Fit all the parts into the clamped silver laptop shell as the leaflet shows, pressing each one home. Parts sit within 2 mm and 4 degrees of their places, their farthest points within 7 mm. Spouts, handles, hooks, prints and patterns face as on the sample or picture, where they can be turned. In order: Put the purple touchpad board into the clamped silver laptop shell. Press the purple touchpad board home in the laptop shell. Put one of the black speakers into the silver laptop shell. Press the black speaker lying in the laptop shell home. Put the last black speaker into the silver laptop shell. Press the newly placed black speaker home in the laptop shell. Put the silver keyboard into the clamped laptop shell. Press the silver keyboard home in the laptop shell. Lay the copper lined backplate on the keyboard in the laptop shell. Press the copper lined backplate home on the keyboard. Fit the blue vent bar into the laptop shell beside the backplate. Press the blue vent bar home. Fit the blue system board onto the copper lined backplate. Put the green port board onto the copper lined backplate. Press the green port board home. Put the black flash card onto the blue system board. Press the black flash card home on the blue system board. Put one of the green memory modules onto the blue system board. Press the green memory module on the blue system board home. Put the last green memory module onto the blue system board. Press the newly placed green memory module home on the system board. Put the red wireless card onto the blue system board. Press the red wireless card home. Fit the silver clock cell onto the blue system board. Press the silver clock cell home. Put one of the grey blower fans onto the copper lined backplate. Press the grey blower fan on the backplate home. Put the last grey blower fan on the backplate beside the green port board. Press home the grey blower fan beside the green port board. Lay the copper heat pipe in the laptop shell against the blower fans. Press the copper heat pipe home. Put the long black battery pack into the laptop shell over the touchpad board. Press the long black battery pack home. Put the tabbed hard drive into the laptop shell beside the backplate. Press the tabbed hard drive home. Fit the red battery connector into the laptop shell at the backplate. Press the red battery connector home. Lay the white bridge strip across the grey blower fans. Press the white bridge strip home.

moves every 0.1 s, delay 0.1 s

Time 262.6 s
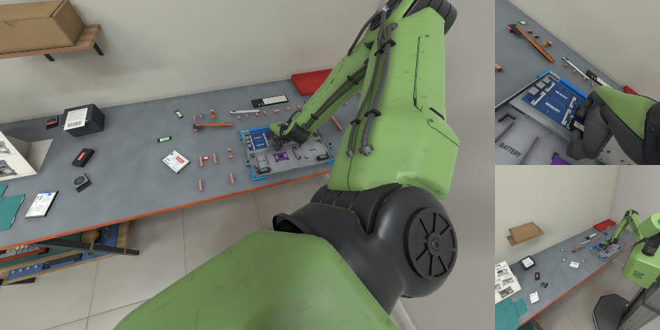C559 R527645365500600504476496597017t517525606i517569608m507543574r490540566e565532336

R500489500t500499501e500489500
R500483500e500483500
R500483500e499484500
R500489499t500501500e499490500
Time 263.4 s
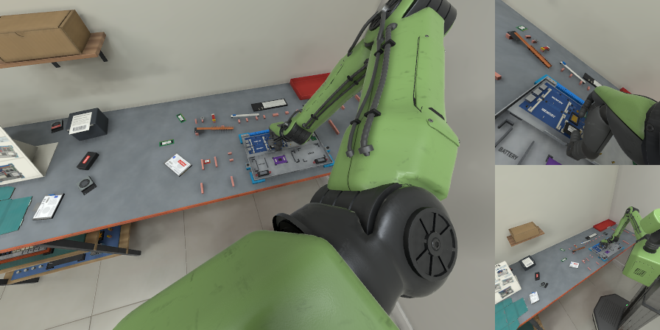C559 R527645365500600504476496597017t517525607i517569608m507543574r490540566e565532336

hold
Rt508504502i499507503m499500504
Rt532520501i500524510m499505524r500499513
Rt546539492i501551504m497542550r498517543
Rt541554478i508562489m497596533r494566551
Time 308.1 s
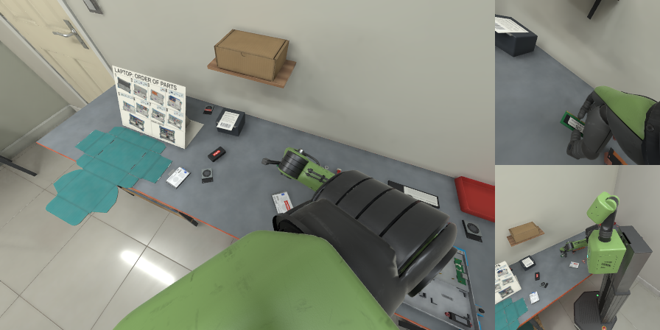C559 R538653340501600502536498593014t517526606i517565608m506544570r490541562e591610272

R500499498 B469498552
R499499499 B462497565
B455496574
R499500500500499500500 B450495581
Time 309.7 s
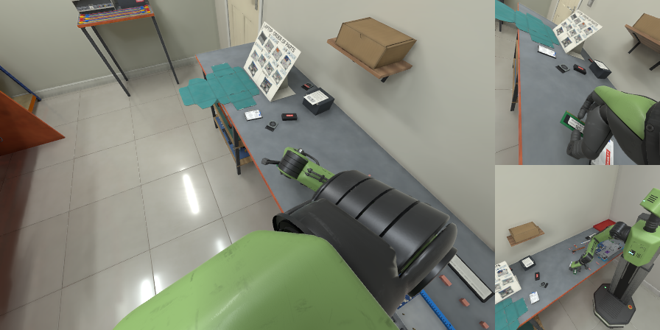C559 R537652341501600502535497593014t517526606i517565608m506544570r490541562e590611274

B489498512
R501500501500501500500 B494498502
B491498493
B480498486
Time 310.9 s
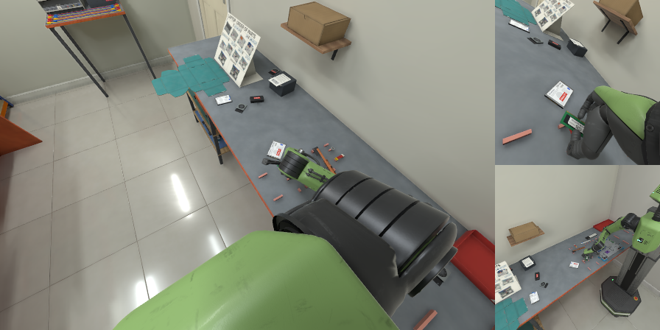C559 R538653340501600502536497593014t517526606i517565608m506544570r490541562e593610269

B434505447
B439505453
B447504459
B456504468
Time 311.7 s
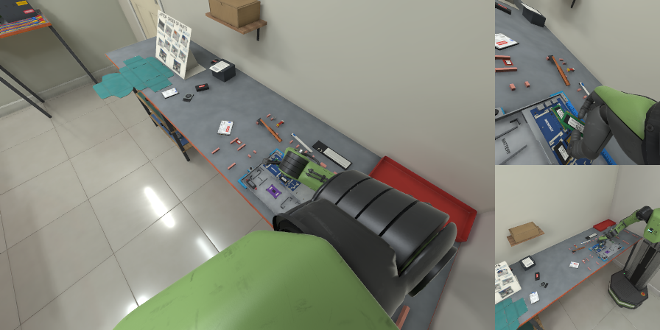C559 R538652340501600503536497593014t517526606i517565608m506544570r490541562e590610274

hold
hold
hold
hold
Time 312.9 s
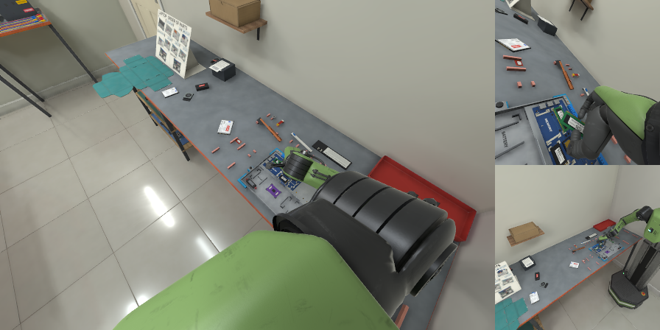C559 R538652342503600508517492598014t517526606i517565608m506544570r490541562e598601275

R497500500502481499500
R495500499502481499500
R494501497501481499500
R494502496501481499500
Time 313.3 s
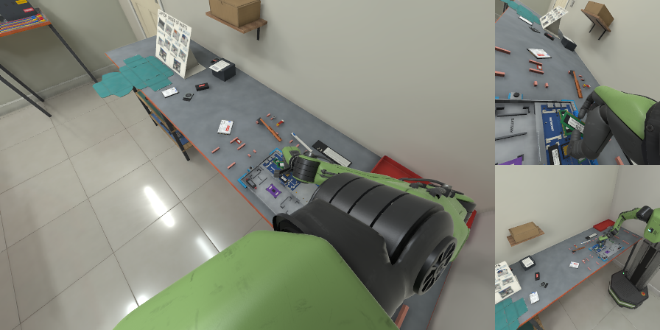C559 R537653342502599512490488599014t517526606i517565608m506544570r490541562e604589280

R494502495500481499500
R494502495500481499500
R493502494499481499500
R493503493499481499500
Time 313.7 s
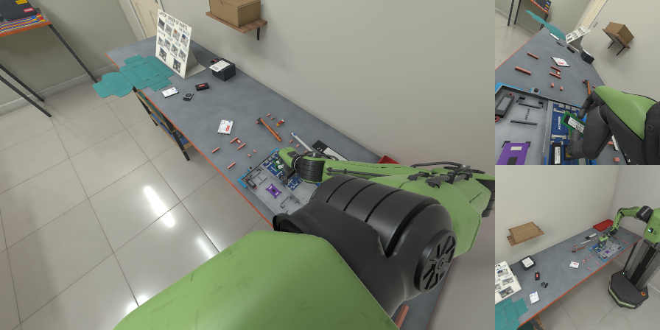C559 R535653341501599512466489594014t517526606i517565608m506544570r490541562e607581285

R493503492498481499500
R494503492498481500500
R494502492498481500500
R494503491498481500500
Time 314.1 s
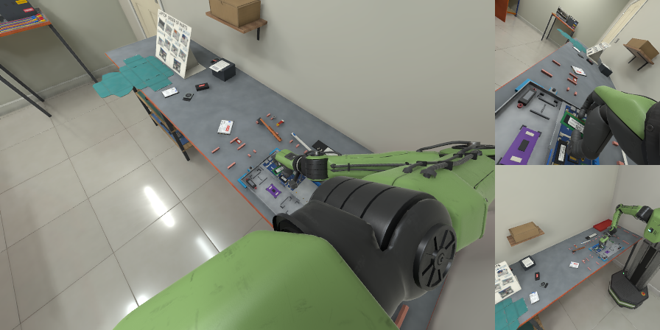C559 R532655337498600510440491579014t517526606i517565608m506544570r490541562e607569294

R495502490497481499500
R496502491497482499500
R496502492497482500500
R497502492497481500500
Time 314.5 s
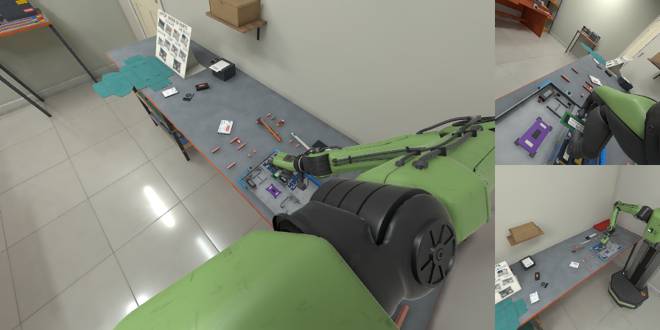C559 R530656334497600506423494563014t517526606i517565608m506544570r490541562e606563300

R498501492498481499500
R498501492498481499500
R499500493497481500500
R500500494497481500500
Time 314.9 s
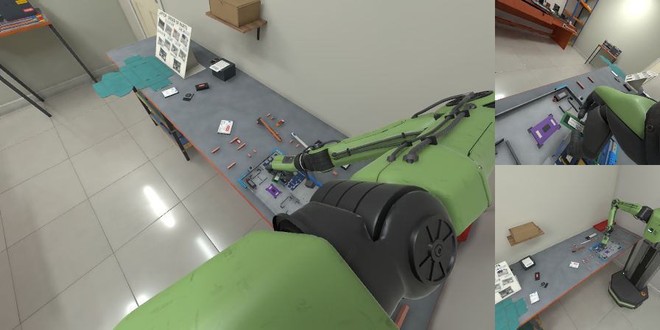C559 R529656330497600503409496541014t517526606i517565608m506544570r490541562e602556308

R500499496497481500500
R501498497497481500500
R501497499498481500500
R501497500498481500500
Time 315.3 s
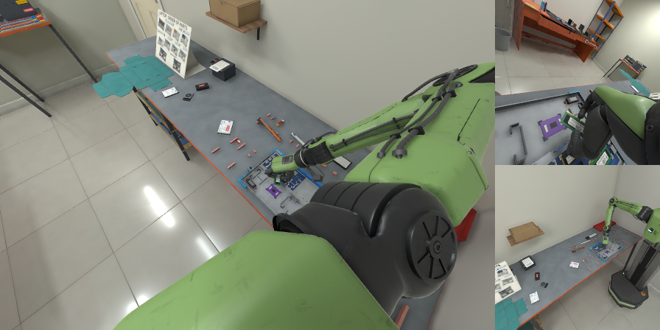C559 R529656328497600497401497512014t517526606i517565608m506544570r490541562e593548318

R501496502498481500500
R502494504498481500500
R501493507499481500500
R501492508499481500500
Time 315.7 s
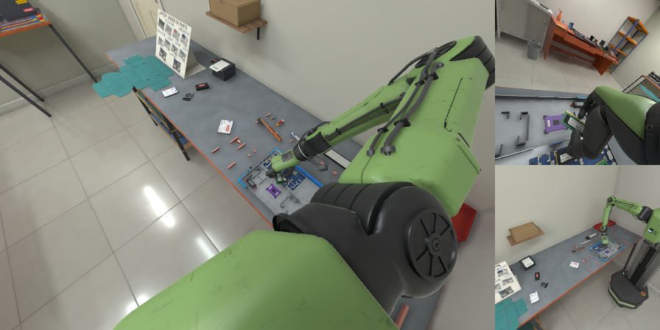C559 R530654329498600494401497485014t517526606i517565608m506544570r490541562e585543326

R500491511499482500500
R500489513500482500500
R499488515500481501500
R498486517501481501500
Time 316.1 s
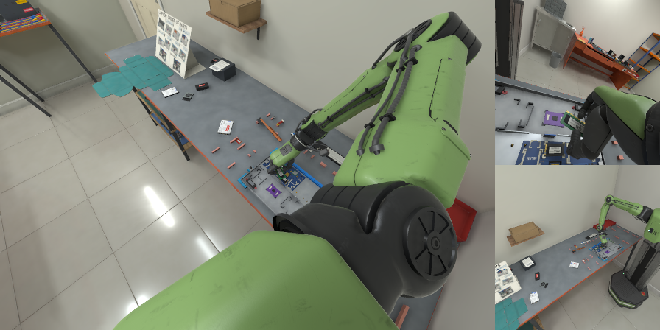C559 R530650334499600493409496459014t517526606i517565608m506544570r490541562e574537333

R497485520501481501500
R496483521501482501500
R496485519501484501500
R496488515501488501500
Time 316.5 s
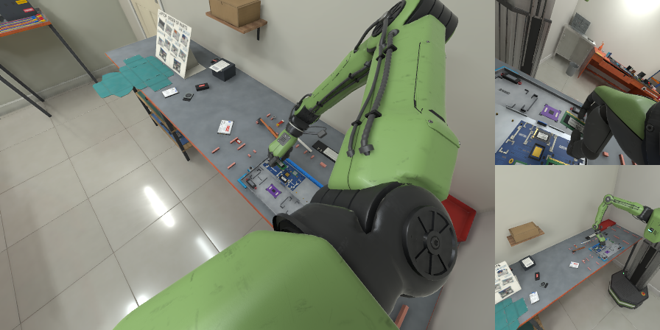C559 R529644342499600494423496437014t517526606i517565608m506544570r490541562e563533337

R497493508
R499498503501498500500
hold
R500500500
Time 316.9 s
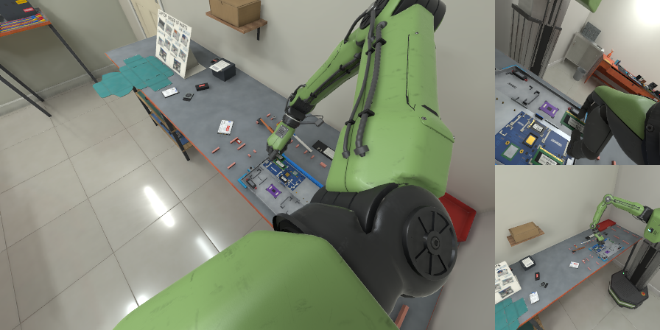C559 R528641345499600495428496430014t517526606i517565608m506544570r490541562e561531338

hold
R499504500e501505500
R500512499e501512500
R500520500e500519500
R500526500e499523500
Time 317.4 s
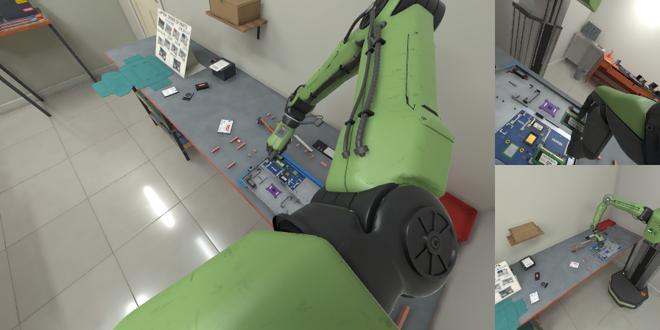C559 R528642345499600496428496430014t517526606i517565608m506544570r490541562e561533338

R499529501e499525501
R499527500e499524500
R499525501499500501500e500524500
R499525500e500523500
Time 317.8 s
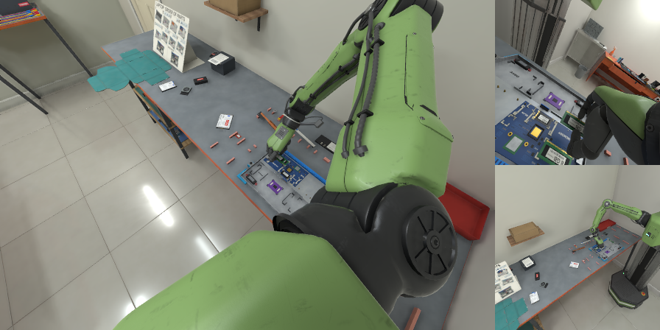C559 R528642345500600496428497430014t517526606i517565608m506544570r490541562e561533338

R499524501e500523500
R499519501e501522499
R499511501e501514499
hold
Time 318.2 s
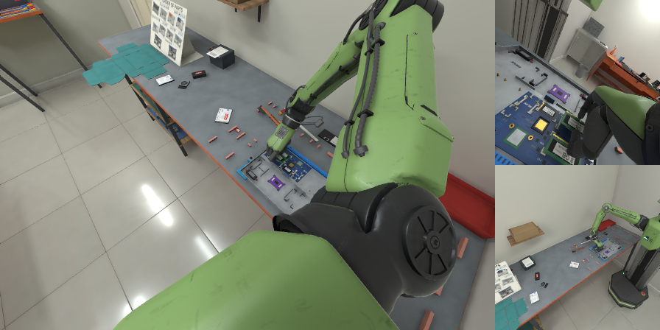C559 R528642345499600496428496430014t517526606i517565608m506544570r490541562e561532338

hold
hold
hold
R500500500
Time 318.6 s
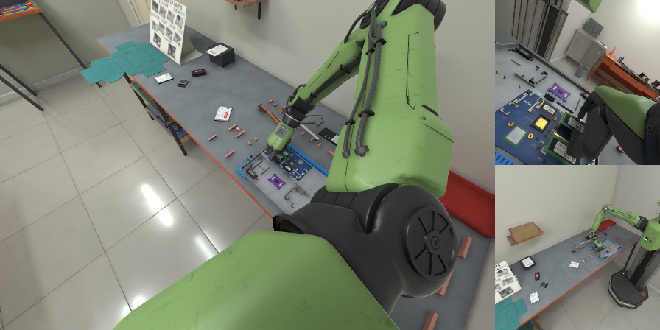C559 R528641345499600495428496430014t517526606i517565608m506544570r490541562e561531338

R499500500
R499500499501500501500
R499500499
hold
hold
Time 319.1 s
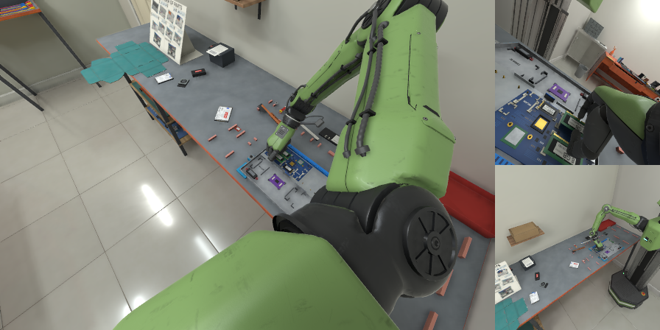C559 R527641345498600496428496430014t517526606i517565608m506544570r490541562e561531337

R500502500
R500506500e499506500
R500510500e500511500
R499510501e500511500
hold
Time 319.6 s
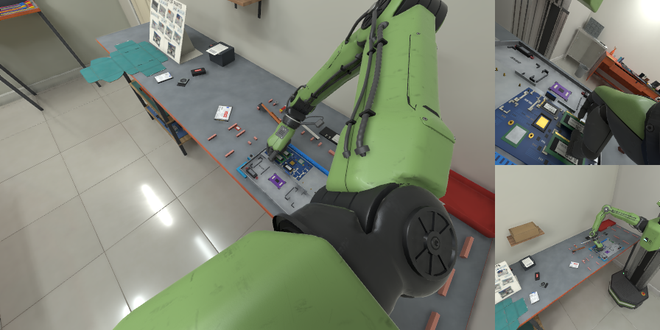C559 R528641345498600496428496430014t517526606i517565608m506544570r490541562e562532337

hold
hold
hold
Rt499501500
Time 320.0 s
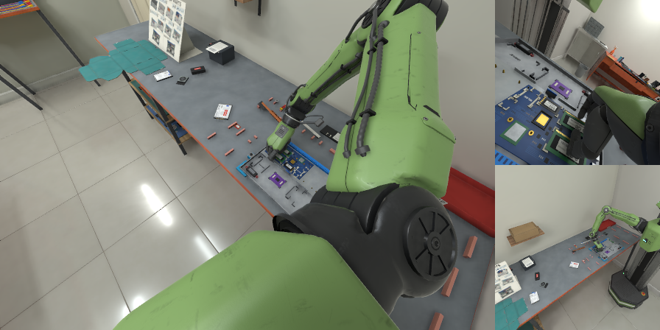C559 R527641345498600496428496430013t517526606i517565608m506544570r490541562e561531338

Ri500499499
Rt500499500i500501500
Rt500498500i500502500
Rt500496501i500504500
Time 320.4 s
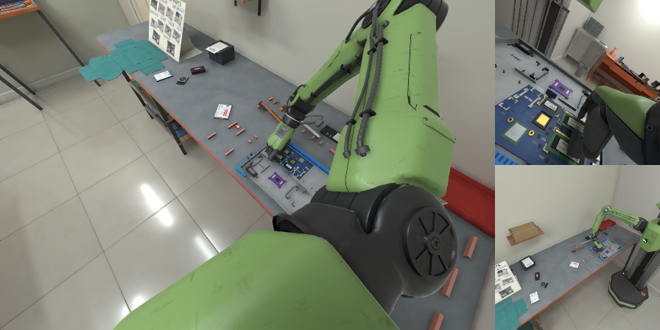C559 R527641345498600496428496430014t517525606i517565608m506544570r490541562e561531337

Rt500496500i499507500m500500501r500500501
Rt500496500
hold
Ri500501500m500500501
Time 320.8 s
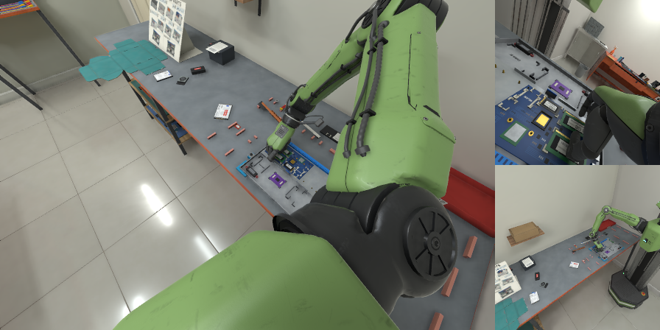C559 R527641345498600496428496430020t517522606i517571608m506544570r490541562e561531338

Rt499498500
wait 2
R501499500
R501493500e500493500
R500486500t500499501r500499501e500486500
R500482499t501502501m500500502r500499502e500482500
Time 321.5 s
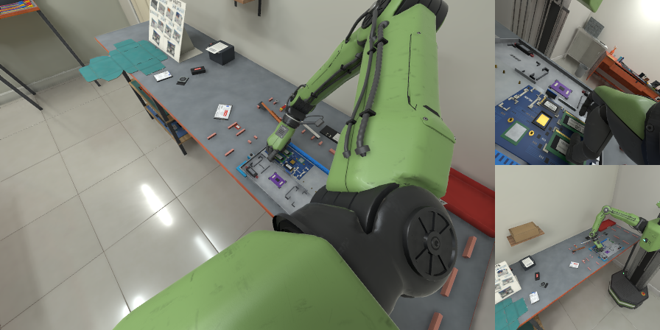C559 R527641345498600496428496430023t516520606i517572608m506544571r490541563e561530337

R500485499t501502500r500499502e500485500
Ri500499500m500500502r500500502
R500499500
Rm500500501
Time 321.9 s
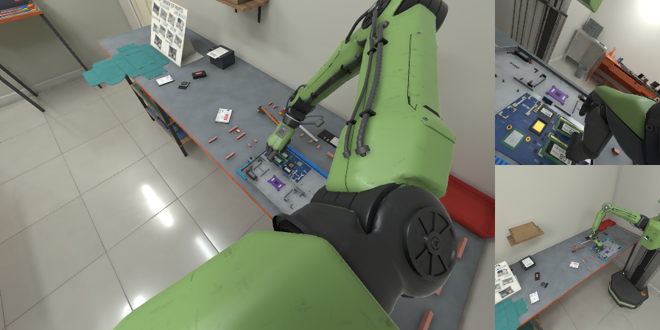C559 R528641345498600496428496430021t517522606i517572608m506544573r490540565e562531338

Rr500500501
hold
Ri500501500
Rt515509504i499510504m500500508r500499502
Rt538527500i501536507m498513535r500498518
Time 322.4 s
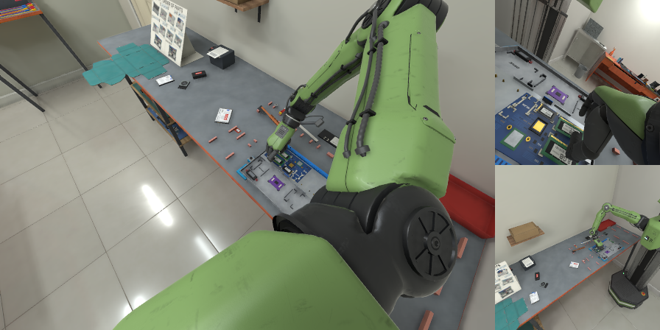C559 R527641345498600496428496430020t520523607i516574609m506543576r490540567e562531337

Rt548546488i503554500m497559550r497527548
Rt535558473i509556486m498602523r494580545
Rt505558467i508534485m500591496r493599515
Rt490539476i507516488r496578484
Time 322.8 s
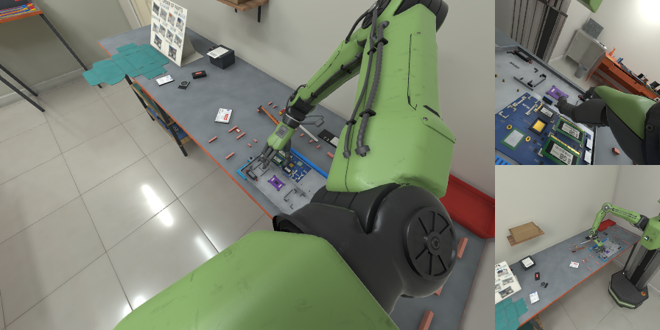C559 R527641345498600496428496430037t571584586i523637603m503635617r484609620e562531337

Rt490518489i503505496m501513490
Rt497499502i498491509m500493505r500507494
Rt496484511i491459526m499452519r501474516
Rt486470514i491426528m501409498r504422513
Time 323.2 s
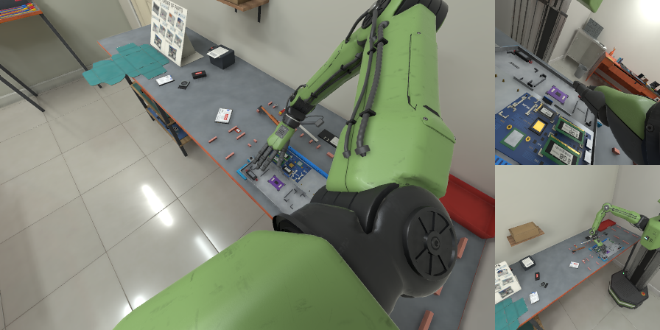C559 R527641345498600496428496430024t561600577i524636605m504642612r483641602e562531337

Rt474459507i495424515m502411467r507404475
Rt468458497i500445500m502446450r506430449
Rt477472493i501475496m501484466r504473457
hold
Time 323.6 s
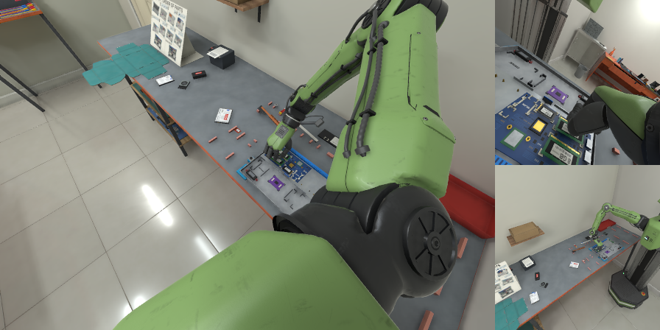C559 R527641345498600496428496430000t532555586i517551625m506544582r490541577e561531337

Ri500501500m501500496r500500494
Rt497499498i500499500
R501500501t499499498m500500499
R502500502t499499498
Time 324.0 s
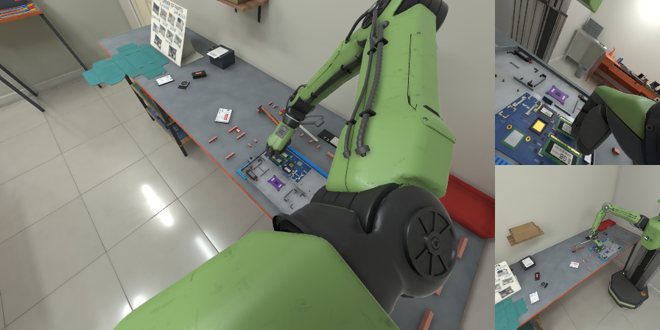C559 R528641345498600496428496430000t523544583i517549625m506544575r490540567e562531337

Rt499499498i500499500
Rt498500498
R500499500
hold
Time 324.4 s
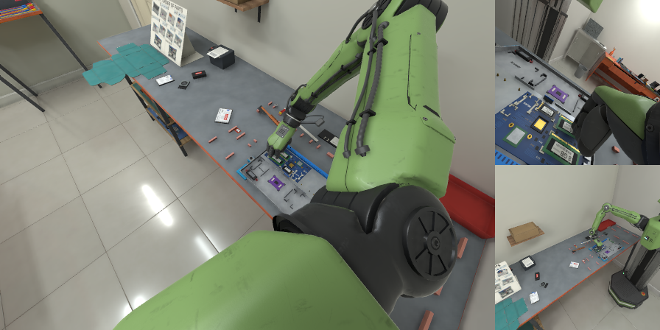C559 R528641345498600496428496430000t521544580i517547624m506544575r490540567e562531337

R500500500
R500505500e499505500
R500511500e499511500
R500514500e499514500
